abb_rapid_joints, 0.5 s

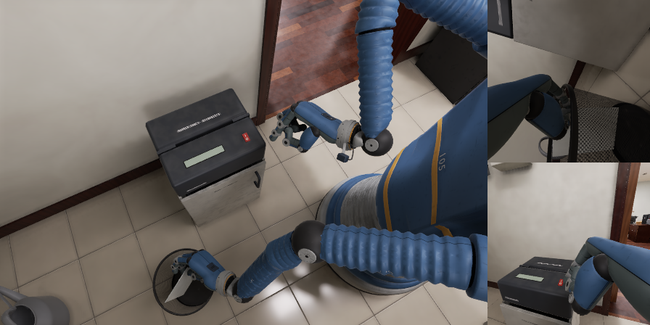R joints 110 3 54 127 44 102 5, 603 -3 732, 60 24 -76, 66 -69 30, 0, tips 37 70 129, 32 77 198, 10 70 120, -18 65 107. L joints 67 1 -31 55 -7 52 -15, 800 488 260, 52 42 -74, -75 64 -17, 0, tips 33 -77 186, 40 -100 196, 8 -95 193, -22 -116 194. Torso joints 27. Camera 566 483 1593, 12 -39 -92, -95 -31 1
T_ROB_R: MoveAbsJ [110.1,2.9,53.8,127.0,44.0,102.0,4.6], vmax, fine, tool0;
T_ROB_R: g_MoveTo 0.0;
T_ROB_R: Set_thumb [36.7,70.4,128.6];
T_ROB_R: Set_index [31.6,77.0,198.4];
T_ROB_R: Set_middle [10.3,70.1,120.0];
T_ROB_R: Set_ring [-18.2,64.7,106.5];
T_ROB_L: MoveAbsJ [67.3,0.6,-30.8,55.4,-7.5,51.7,-14.6], vmax, fine, tool0;
T_ROB_L: g_MoveTo 0.0;
T_ROB_L: Set_thumb [33.2,-76.9,185.7];
T_ROB_L: Set_index [40.1,-99.7,196.1];
T_ROB_L: Set_middle [8.0,-95.5,193.0];
T_ROB_L: Set_ring [-21.8,-116.0,193.7];
Set_torso [26.8];

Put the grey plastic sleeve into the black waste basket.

T_ROB_R: Set_thumb [37.1,70.1,128.9];
T_ROB_R: Set_index [31.5,76.7,198.7];
T_ROB_R: Set_middle [10.3,70.1,119.9];
T_ROB_R: Set_ring [-18.2,64.7,106.7];
T_ROB_L: MoveAbsJ [72.3,-1.9,-31.4,64.5,-7.8,55.3,-14.2], vmax, fine, tool0;
T_ROB_L: g_MoveTo 31.0;
T_ROB_L: Set_thumb [29.2,-44.4,193.9];
T_ROB_L: Set_index [39.1,-118.2,198.3];
T_ROB_L: Set_middle [8.0,-113.8,196.2];
T_ROB_L: Set_ring [-21.8,-129.7,193.7];
